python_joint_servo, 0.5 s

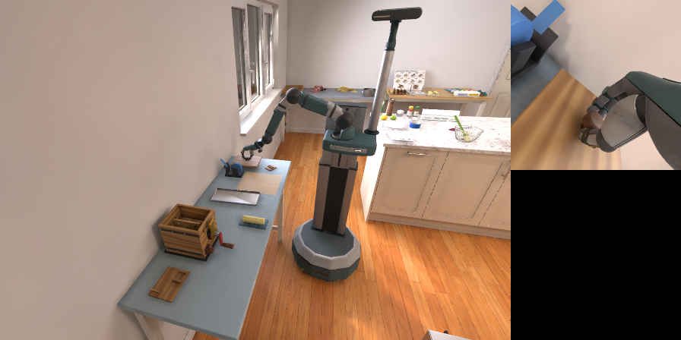R joints 89 61 95 -28 0, 91 -659 61, 1 -26 -97, 2 -97 26, 24, tips 16 27 124, 21 66 125, 4 66 125. Torso joints 807. Base. Camera 1554 39 908, -79 -34 -51, -37 93 -4
arm.servo_j([1.547, 1.068, 1.651, -0.487, -0.002])
arm.gripper.move(0.024)
arm.move_thumb(0.016, 0.027, 0.124)
arm.move_index(0.021, 0.066, 0.125)
arm.move_middle(0.004, 0.066, 0.125)
torso.move(0.807)
base.move(0.000, 0.000, 0.000)

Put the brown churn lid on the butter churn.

arm.servo_j([1.607, 0.789, 1.952, -0.507, -0.023])
arm.gripper.move(0.009)
arm.move_thumb(0.017, 0.043, 0.119)
arm.move_index(0.020, 0.053, 0.122)
arm.move_middle(0.004, 0.062, 0.123)
